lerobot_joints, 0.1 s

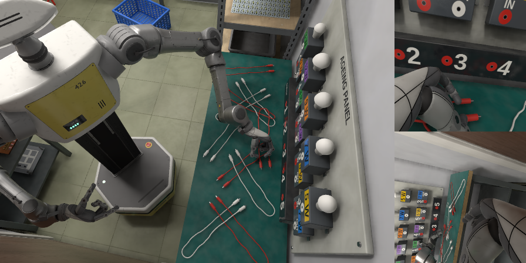R joints -37 30 -5 134 102 -43 42, 294 -151 928, 3 97 22, 86 8 -50, 74, tips 9 -10 133, 17 112 134, 7 47 80, -10 43 71. L joints 6 64 -44 99 -13 -36 147, 598 450 837, 53 -42 -74, -62 -79 0, 10, tips 17 -32 122, 18 -70 124, 7 -47 80, -11 -44 71. Torso joints 794. Base. Camera 691 -6 1868, -34 29 -90, 69 72 -2
{"right_j1.pos": -37.2, "right_j2.pos": 30.1, "right_j3.pos": -5.5, "right_j4.pos": 133.8, "right_j5.pos": 102.3, "right_j6.pos": -43.4, "right_j7.pos": 41.6, "right_grip.pos": 71, "right_thumb_x.pos": 8.7, "right_thumb_y.pos": -10.2, "right_thumb_z.pos": 133.0, "right_index_x.pos": 16.9, "right_index_y.pos": 112.3, "right_index_z.pos": 133.9, "right_middle_x.pos": 6.6, "right_middle_y.pos": 47.2, "right_middle_z.pos": 80.1, "right_ring_x.pos": -10.5, "right_ring_y.pos": 43.1, "right_ring_z.pos": 71.2, "left_j1.pos": 5.7, "left_j2.pos": 64.4, "left_j3.pos": -44.0, "left_j4.pos": 99.0, "left_j5.pos": -12.7, "left_j6.pos": -35.6, "left_j7.pos": 146.9, "left_grip.pos": 10, "left_thumb_x.pos": 16.6, "left_thumb_y.pos": -32.0, "left_thumb_z.pos": 122.0, "left_index_x.pos": 18.1, "left_index_y.pos": -69.8, "left_index_z.pos": 123.7, "left_middle_x.pos": 6.6, "left_middle_y.pos": -47.2, "left_middle_z.pos": 80.2, "left_ring_x.pos": -11.0, "left_ring_y.pos": -43.7, "left_ring_z.pos": 71.3, "t1.pos": 794.3, "forward.pos": 0.0, "left.pos": 0.0, "turn_left.pos": 0.0}

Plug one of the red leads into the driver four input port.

{"right_j1.pos": -37.2, "right_j2.pos": 30.1, "right_j3.pos": -5.5, "right_j4.pos": 133.8, "right_j5.pos": 102.3, "right_j6.pos": -43.4, "right_j7.pos": 41.6, "right_grip.pos": 71, "right_thumb_x.pos": 8.8, "right_thumb_y.pos": -9.9, "right_thumb_z.pos": 133.1, "right_index_x.pos": 16.8, "right_index_y.pos": 112.3, "right_index_z.pos": 133.9, "right_middle_x.pos": 6.6, "right_middle_y.pos": 47.5, "right_middle_z.pos": 80.0, "right_ring_x.pos": -10.3, "right_ring_y.pos": 43.3, "right_ring_z.pos": 71.5, "left_j1.pos": 8.0, "left_j2.pos": 59.4, "left_j3.pos": -44.9, "left_j4.pos": 98.0, "left_j5.pos": -12.7, "left_j6.pos": -43.7, "left_j7.pos": 146.8, "left_grip.pos": 10, "left_thumb_x.pos": 16.1, "left_thumb_y.pos": -32.6, "left_thumb_z.pos": 121.2, "left_index_x.pos": 17.8, "left_index_y.pos": -69.1, "left_index_z.pos": 123.7, "left_middle_x.pos": 6.6, "left_middle_y.pos": -47.2, "left_middle_z.pos": 80.6, "left_ring_x.pos": -11.0, "left_ring_y.pos": -43.7, "left_ring_z.pos": 71.1, "t1.pos": 794.3, "forward.pos": 0.0, "left.pos": -0.1, "turn_left.pos": 0.0}
